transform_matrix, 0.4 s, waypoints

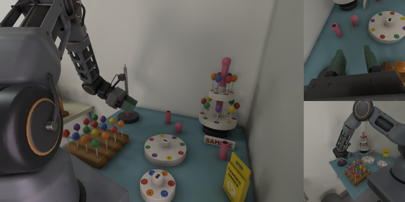R 496 153 121, 40 -76 -51, -89 -46 0, 44. Base. Camera 20 -264 385, 78 52 -36, 55 -84 -1
matrix: 0.235 -0.886 0.401 0.496 -0.449 -0.465 -0.763 0.153 0.862 -0.001 -0.506 0.121; gripper: 0.044
base: 0.000 0.000 0.000

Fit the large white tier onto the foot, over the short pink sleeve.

matrix: 0.227 -0.893 0.388 0.457 -0.448 -0.450 -0.772 0.010 0.865 0.002 -0.502 0.114
